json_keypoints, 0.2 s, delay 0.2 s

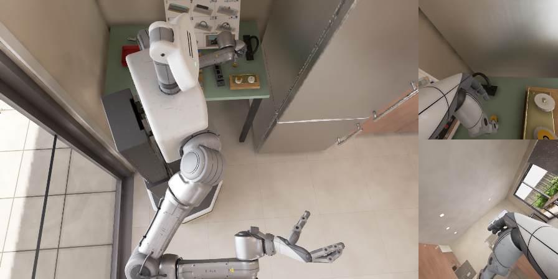R 312 -531 470, 96 24 13, 18 -91 37, 104, tips 9 -10 133, 25 112 135, 7 113 135, -11 113 131. L 530 377 89, 4 -8 -100, -90 -44 0, 30, tips 13 -19 134, 16 -83 136, 7 -47 79, -11 -43 71. Base. Camera -22 -415 1263, 16 32 -93, 92 -39 2
{"right": {"points": [196.8, -560.1, 453.4, 301.2, -474.8, 446.8, 323.1, -587.7, 492.4], "thumb": [8.8, -9.9, 133.1], "index": [24.9, 112.2, 134.9], "middle": [6.5, 112.7, 135.3], "ring": [-11.4, 113.1, 131.3]}, "left": {"points": [525.4, 387.4, 208.6, 507.7, 366.3, 89.1, 552.5, 388.5, 89.0], "thumb": [13.3, -18.5, 134.3], "index": [16.5, -82.8, 135.6], "middle": [6.7, -46.8, 79.3], "ring": [-10.7, -43.0, 70.9]}, "base": [0.0, 0.0, 0.000]}

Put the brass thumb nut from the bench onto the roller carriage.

{"right": {"points": [196.8, -560.2, 453.2, 301.3, -475.0, 446.6, 323.0, -587.9, 492.3]}, "left": {"points": [524.0, 401.0, 184.0, 501.8, 389.5, 64.0, 546.3, 412.2, 64.0], "thumb": [13.0, -17.9, 134.3], "middle": [6.8, -46.8, 80.0], "ring": [-10.7, -43.2, 70.5]}, "base": [-0.1, 0.0, 0.000]}
